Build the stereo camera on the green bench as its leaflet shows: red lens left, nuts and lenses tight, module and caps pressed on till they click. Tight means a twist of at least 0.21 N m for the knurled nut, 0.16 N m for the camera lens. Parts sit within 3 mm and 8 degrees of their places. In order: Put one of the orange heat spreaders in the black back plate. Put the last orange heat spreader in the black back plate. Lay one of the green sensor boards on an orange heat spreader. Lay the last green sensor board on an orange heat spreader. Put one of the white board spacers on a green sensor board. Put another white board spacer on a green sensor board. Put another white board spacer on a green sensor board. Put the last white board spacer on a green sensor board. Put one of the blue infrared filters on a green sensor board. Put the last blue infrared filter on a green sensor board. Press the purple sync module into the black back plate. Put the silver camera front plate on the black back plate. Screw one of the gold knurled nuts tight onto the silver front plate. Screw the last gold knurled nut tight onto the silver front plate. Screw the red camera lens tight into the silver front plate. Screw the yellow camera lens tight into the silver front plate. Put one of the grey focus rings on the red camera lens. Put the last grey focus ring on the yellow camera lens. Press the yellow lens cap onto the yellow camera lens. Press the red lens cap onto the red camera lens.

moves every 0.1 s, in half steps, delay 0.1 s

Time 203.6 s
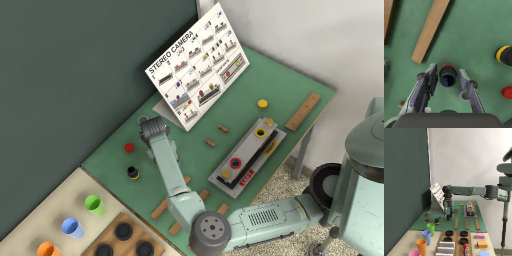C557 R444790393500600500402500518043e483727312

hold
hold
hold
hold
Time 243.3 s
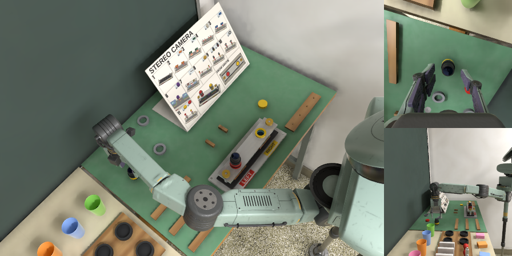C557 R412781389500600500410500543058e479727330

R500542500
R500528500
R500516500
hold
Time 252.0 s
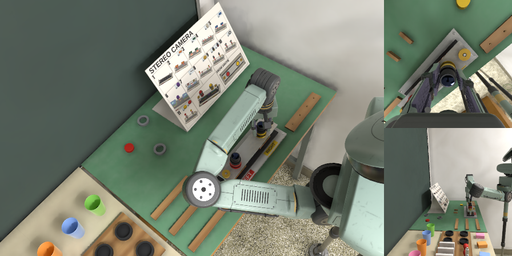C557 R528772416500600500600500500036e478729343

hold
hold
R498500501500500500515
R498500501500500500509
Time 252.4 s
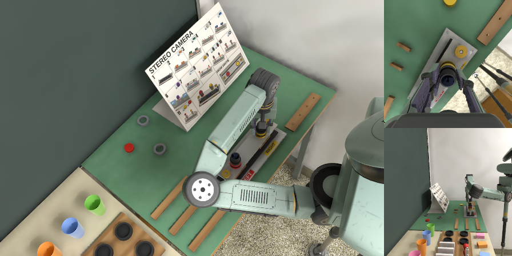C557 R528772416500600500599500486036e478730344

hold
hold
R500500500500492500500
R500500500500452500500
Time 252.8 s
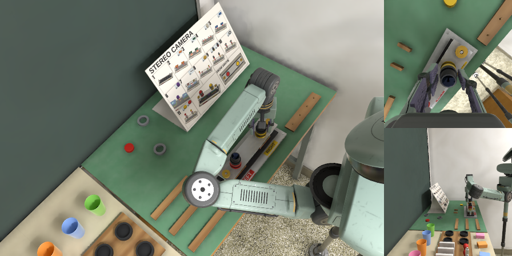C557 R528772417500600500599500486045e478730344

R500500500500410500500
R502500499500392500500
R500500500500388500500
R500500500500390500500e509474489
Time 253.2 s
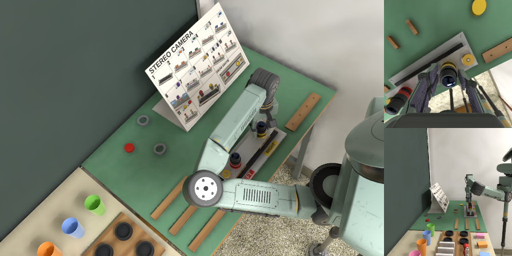C557 R528772417500600500591500541045e480723341

R500500500500392500500e500498497
R500500500500388500500e500496497
R500500500500388500500e500500500
R500500500500388500500e498506501
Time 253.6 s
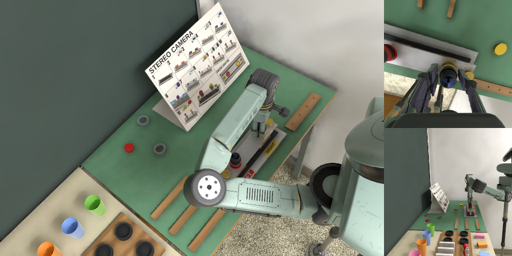C557 R528772417500600500531500595045e482719339

R500500500500388500500e500502500
R500500500500390500500e500500500
R500500500501388502500e500500500
R500500500500388500500e498504501
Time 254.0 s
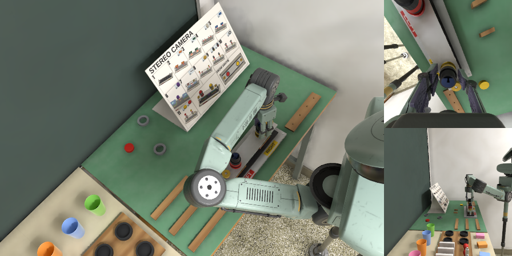C557 R528772417500600500449500586045e481719339

R500500500500388500500e498504501
R500500500500392500500e503494497
R500500500500390500500e500498497
R500500500500388500500e498504501
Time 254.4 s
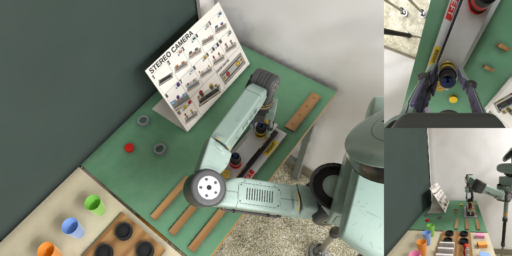C557 R528773417500600500402500520045e482719339

R498500501500390500500e500500500
R500500500500390500500e500500500
R500500500500388500500e500500500
R500500500500390500500e498504501
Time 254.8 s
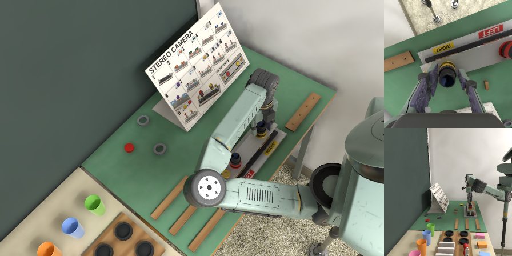C557 R528772417500600500420500440045e481719339

R500500500500390500500e498504501
R500500500500392500500e503492497
R500500500500396500500e500500500
R500500500500414500500e500500500
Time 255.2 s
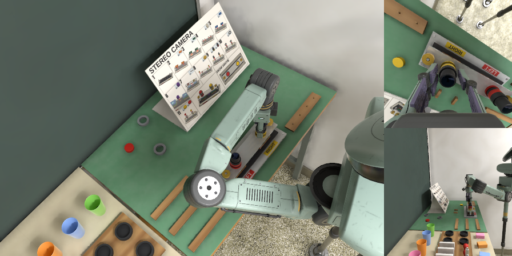C557 R528772417500600500492500400045e482719339

R500500500500442500481
R500498500500470500500
hold
hold
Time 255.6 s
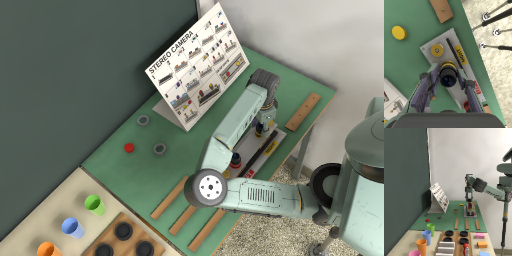C557 R528772417500600500538500407037e482717339

R500500500500500500500
hold
hold
hold
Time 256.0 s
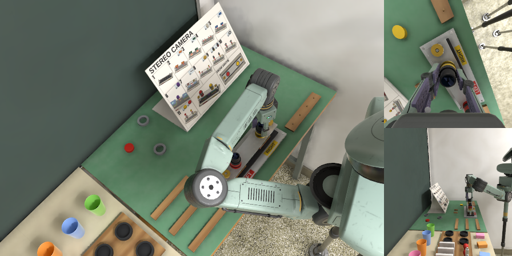C557 R528772417500600500538500408036e482717338

R500500500500508500500
R500500500500546500500
R500500500500588500500e482550518
R500500500500608500500
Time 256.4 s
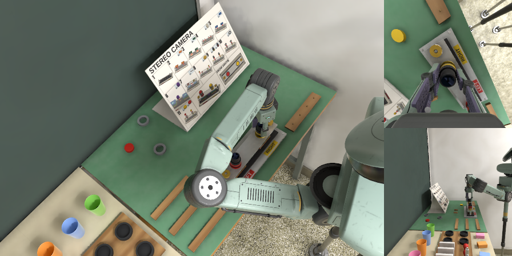C557 R528772417500600500524500403036e481719339

R500500500500612500500
R500500500500612500500e494520508
R500502500500610500500e501498502
R500502500500610500500e500502500
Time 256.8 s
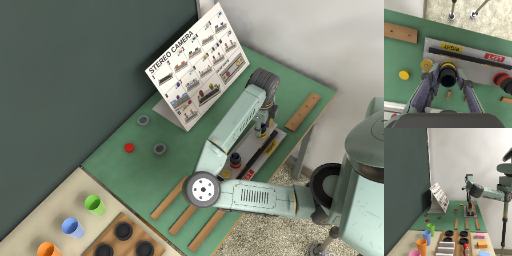C557 R528772417500600500444500417036e478728343

R500502500500610500500e502496499
R499502498500612500500e500502500
R499502498500608500500e500500500
R499502498500610500500e500498497
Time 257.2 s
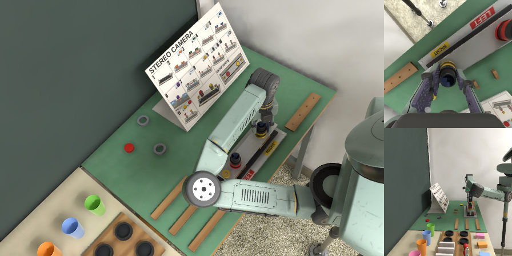C557 R528772417500600500401500486036e478728343

R499502498500610500500e500502500
R499502498500610500500e502498499
R499502498500612500500e500504503
R499502498500612500500e502496499
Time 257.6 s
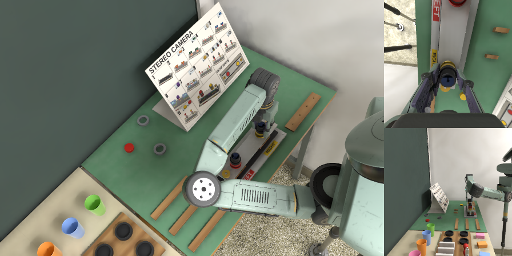C557 R528772417500600500423500564036e479728343

R499502498500610500500e500500500
R499502498501610502500e500502500
R497502500501612502500e500498497
R497502500500610500500e499504498
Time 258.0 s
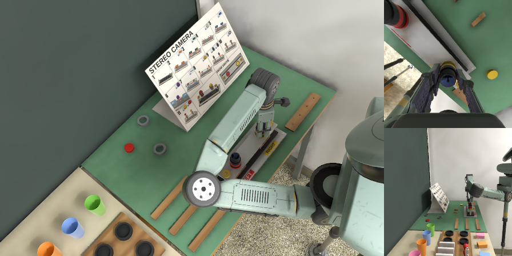C557 R528772417500600500497500600036e478728343

R497502500500608500500e500496494
R497502500501612502500e499504498
R497502500501610502500e499500496
R497502500500610500500e500498497
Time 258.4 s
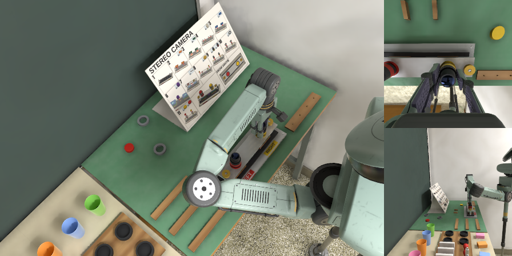C557 R528772417500600500573500569036e478728343

R497502500500606500500e500502500
R497502500500584500500
R497500500500558500500
R498500501500530500500
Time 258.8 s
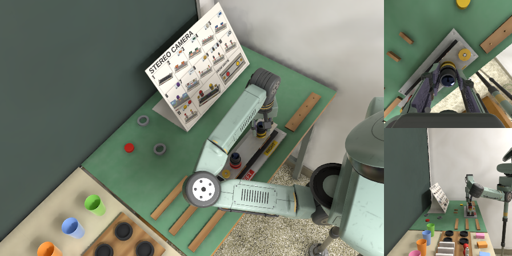C557 R528772417500600500600500500036e478729343

hold
hold
R498500501500500500515
R497500500500500500509
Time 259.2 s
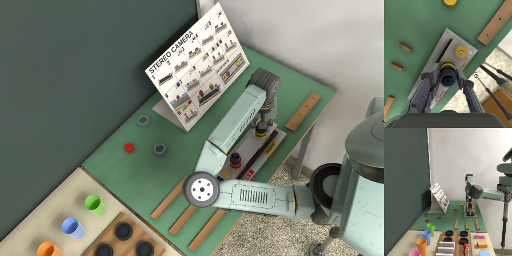C557 R528772417500600500599500486036e478731344

hold
R500500500
R501500502500492500500
R501502502500452500500e507472489
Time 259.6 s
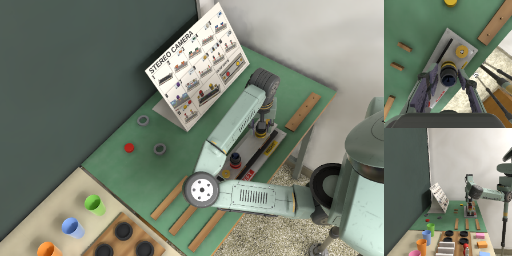C557 R528772417500600500599500486045e478731344

R500500500500410500500
R502500499500392500500
R500500500502390499500
R500500500502390499500e510476487
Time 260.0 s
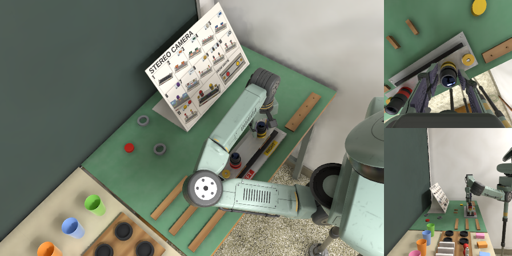C557 R528773417500600500591501541045e480723341

R500498500500390500500e505490496
R500500500500390500500e502496499
R500500500500390500500e497508503
R500500500500388500500e500500500
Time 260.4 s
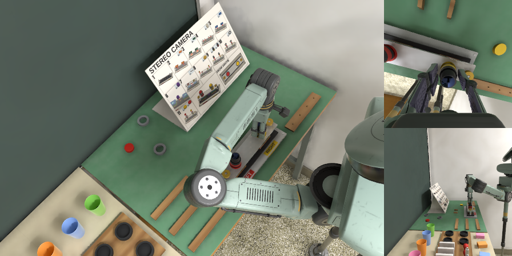C557 R528773417500600500531500595045e482719339

R500500500500390500500e500498500
R500500500500388500500e497508503
R501500502500388500500e500498500
R500500500500388500500e500500500
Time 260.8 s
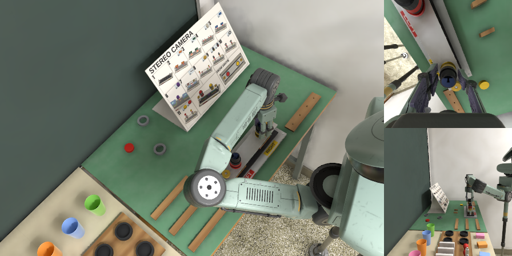C557 R528772417500600500449500586045e481720340

R500500500500390500500e500496497
R500500500500390500500e502498499
R500500500500390500500e497508503
R500500500500388500500e500500500
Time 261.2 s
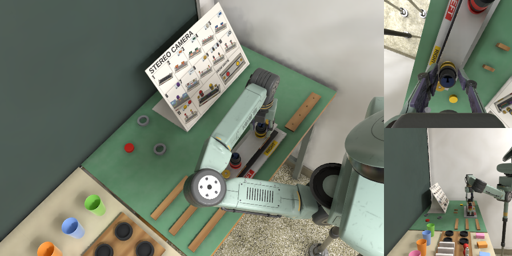C557 R528773417500600500402500520045e482719339

R500500500500390500500e502498499
R500500500500390500500e502498499
R500500500500392500500e502496499
R500500500500388500500e498504501
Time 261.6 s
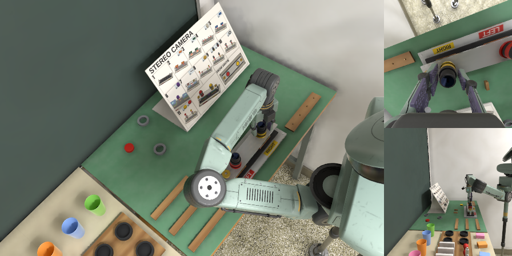C557 R528773417500600500420500440045e481719339

R500500500500388500500e500502500
R500500500500388500500e502496499
R499500498500392500500e502496499
R499500498500416500500e497506500
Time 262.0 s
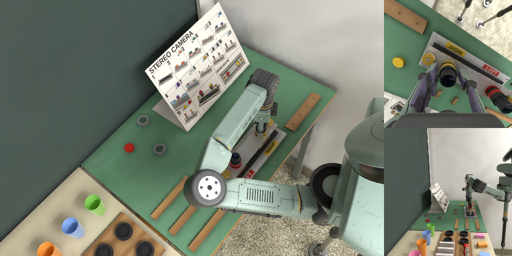C557 R528772417500600500492500400045e482719339

R500500500500442500481
R500500500500470500500
R500500500500490500500
hold
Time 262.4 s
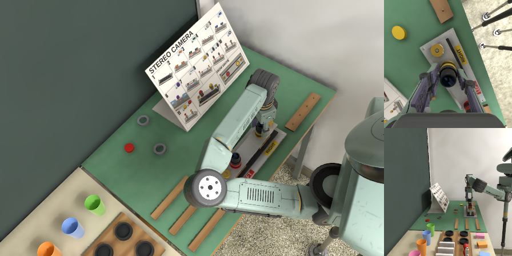C557 R528772417500600500537500407038e482718339

hold
hold
hold
hold
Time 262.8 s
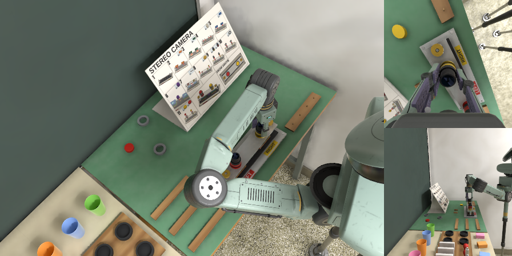C557 R528772417500600500539500408036e482718339

R500500500500508500500
R500500500500548500500e489530512
R500500500500590500500
R500500500500608500500
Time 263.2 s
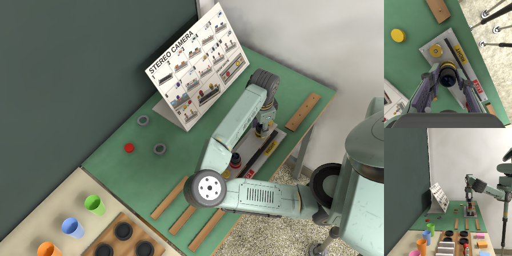C557 R528772417500600500524500403036e481720339

R500500500500610500500e490534516
R500500500500608500500e495518510
R500500500500610500500e501498502
R500500500500610500500e501502504
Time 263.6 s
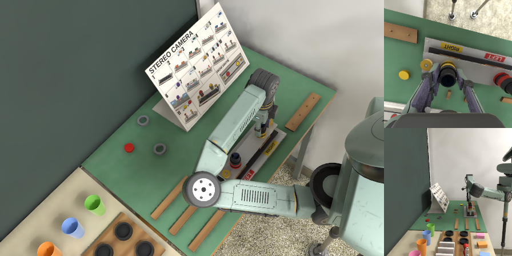C557 R528772417500600500445500417036e478728343

R500500500500612500500e500500500
R500500497500608500500e502496499
R500500497500610500500e501500502
R499500498500612500500e498506501
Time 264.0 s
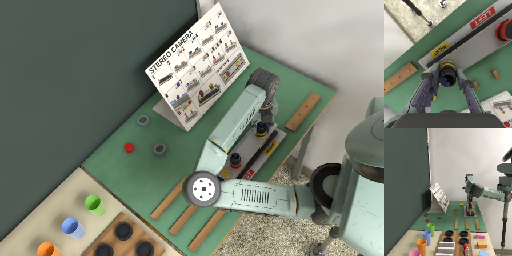C557 R528773417500600500401500485036e479728343

R499500498500614500500e500504503
R499500498500610500500e502496499
R499500498500610500500e498504501
R499500498501612502500e502498499
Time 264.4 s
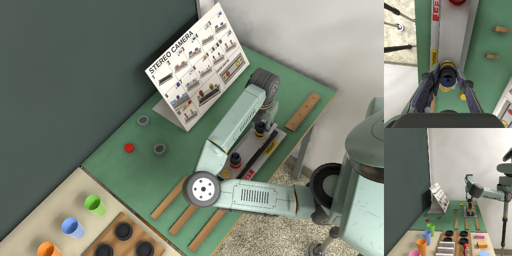C557 R528773417501600500423500564036e478728343

R497500497501612502500e502500499
R497500497501610502500e500500497
R496500498501610502500e502494496
R497500500501610502500e499502498
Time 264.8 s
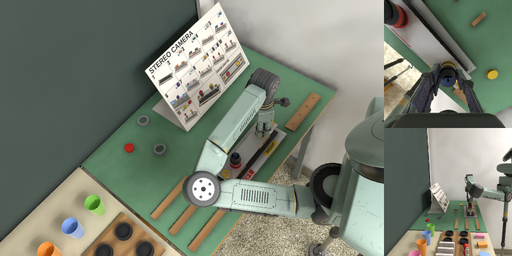C557 R528773417501600500497500600036e478729343

R497500500501612502500e500496494
R497500500501610502500e499504498
R497500500500610500500e499500496
R497500500500608500500e500496494
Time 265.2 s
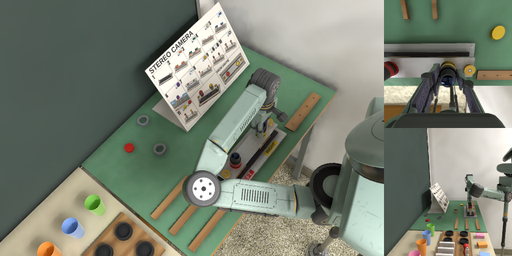C557 R528773417500600500573500569036e478729343

R497500500502606499500e499500493
R497500500502584499500
R498500501500558500500
R498500501500530500500
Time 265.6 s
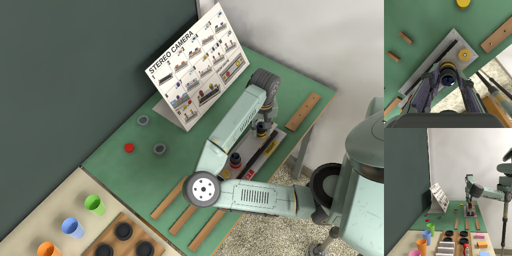C557 R528773416500600500600500500036e478729343

hold
hold
R498500501502500499515
R498500501500500500509
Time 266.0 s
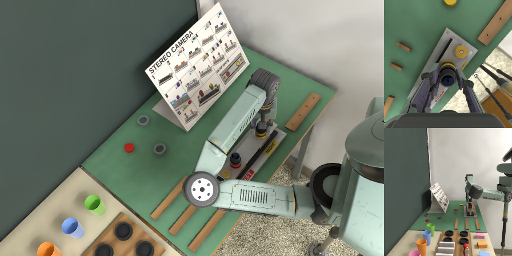C557 R528773416500600500599500487036e478731344

hold
hold
R500500500502492499500
R500500500502454499500
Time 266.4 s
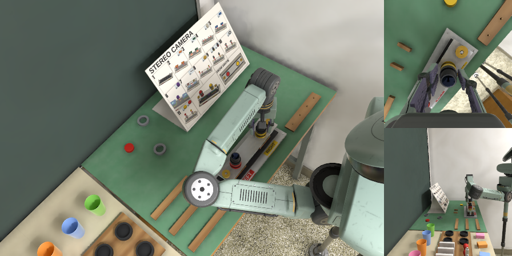C557 R528773417500600500599500487045e478731344

R500500500500412500500
R502500499500392500500e517442477
R500500500500388500500
R500500500500388500500e509474489
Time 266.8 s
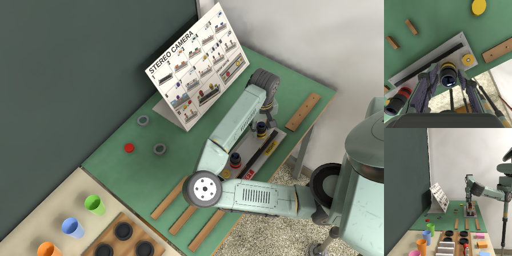C557 R528773417500600500591500541045e480723341

R500500500500388500500e503492497
R500500500502390499500e502498499
R500500500500388500500e500500500
R501500502500392500500e500500500
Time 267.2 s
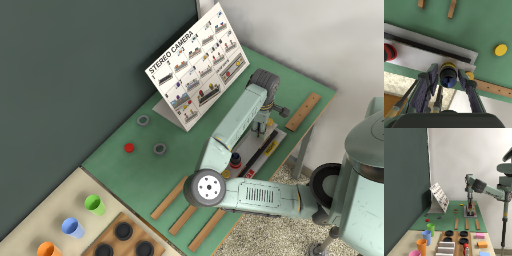C557 R528773417500600500520500598045e481719339

R501500502500390500500e498504501
R500500500500388500500e499502498
R500500500500388500500e500496497
R500500500500388500500e499500498
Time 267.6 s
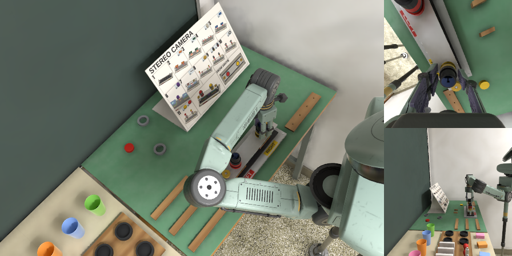C557 R528773417500600500449500586045e481719340

R500500500500390500500e499502498
R498500501500390500500e500500500
R498500501500390500500e498502501
R500500500500388500500e500500500
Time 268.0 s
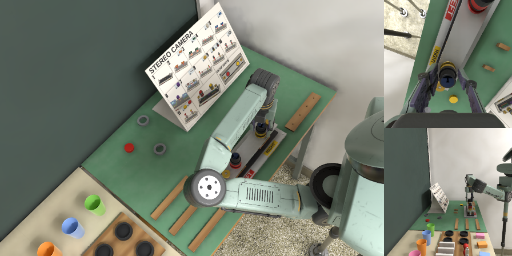C557 R528773417500600500400500509045e481719340

R500500500500390500500e498504501
R500500500500390500500e500502500
R500500500500390500500e502496499
R499500498500390500500e500502500
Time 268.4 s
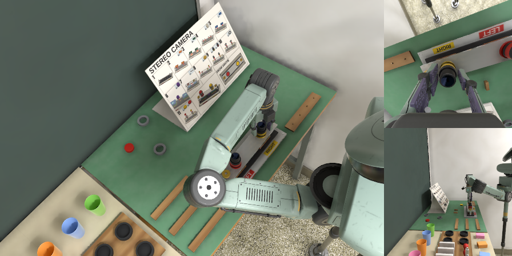C557 R528773417500600500420500440045e481719340

R500500500500390500500e500500500
R500500500500388500500e500500500
R500500500500396500500e505488496
R500500500500414500500e502498499
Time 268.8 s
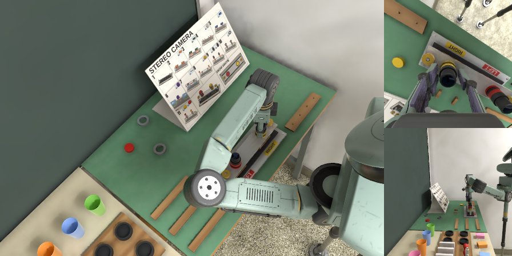C557 R528773417500600500491500400045e481719339

R500500497500440500481e498506501
R500500500500470500500
R500500500
hold
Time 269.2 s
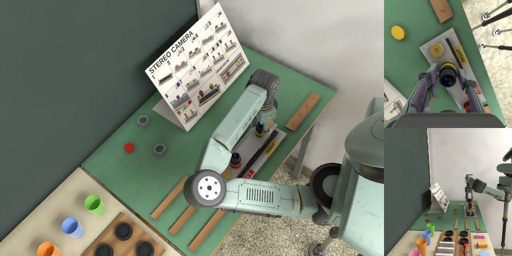C557 R528773417500600500538500407041e482719339

hold
hold
hold
hold
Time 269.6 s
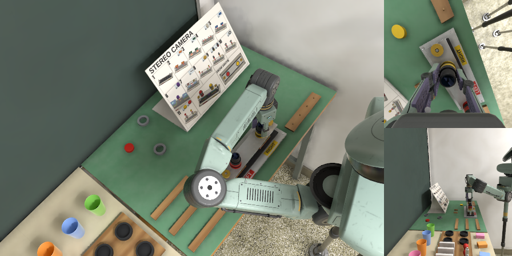C557 R528773417500600500538500408036e482719339

R500500500500508500500
R500500500500546500500
R500500500500588500500e483548517
R500500500500606500500
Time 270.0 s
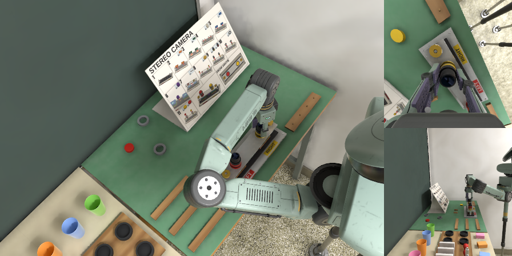C557 R528773417500600500524500403036e481721340

R500500500500610500500e490532513
R500500500500612500500e497516508
R500500500500610500500e501500502
R500500500500610500500e500502503
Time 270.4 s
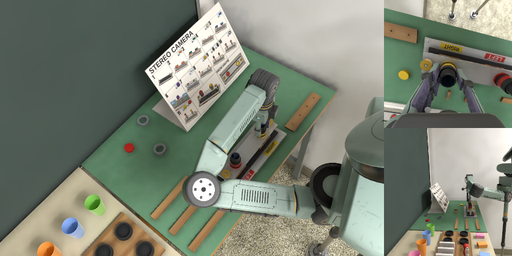C557 R528773417500600500445500417036e478728343

R500500500500610500500e500498500
R499500498500612500500e502496499
R500500497500610500500e500500497
R499500498500612500500e502496499
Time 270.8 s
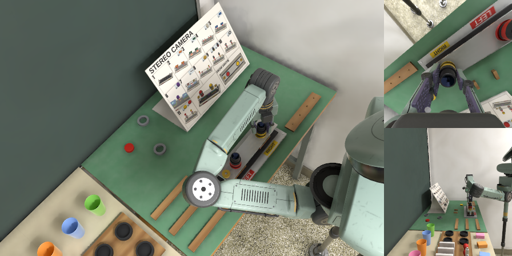C557 R528773417500600500401500485036e478728343

R499500498500610500500e498506501
R499500498500608500500e502498499
R499500498500610500500e502498499
R499500498500610500500e500500500
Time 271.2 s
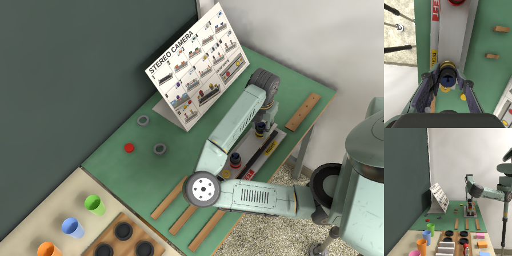C557 R528773417500600500424500565036e478728343

R497500497500610500500e500498497
R497500497501610502500e500500497
R496500498501610502500e502496496
R497500500501610502500e500502500
